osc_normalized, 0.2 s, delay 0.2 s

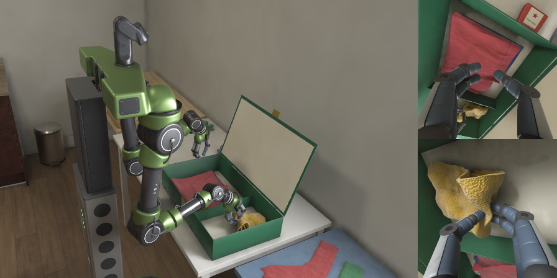R 472 -153 60, 29 0 -96, -96 4 -29, 3, tips 0 -11 144, 12 10 146, -12 9 146. L 461 217 211, 0 0 -100, 94 34 0, 23, tips 0 20 146, 12 -19 147, -12 -19 147. Base. Camera -288 -1250 1185, 42 78 -47, 89 -45 5

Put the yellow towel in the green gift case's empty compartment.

[-0.034, -0.001, -0.053, 0.012, -0.041, -0.001, 1.00, 0.000, 0.000, 0.000, 0.000, 0.000, 0.000, 0.000, 0.000, 0.000, 0.000, 0.000, 0.000, 0.000, 0.000, 0.000, 0.65, 0.000, 0.000, 0.000, 0.000, 0.000, 0.000, 0.000, 0.000, 0.000, 0.000, 0.000, 0.000]
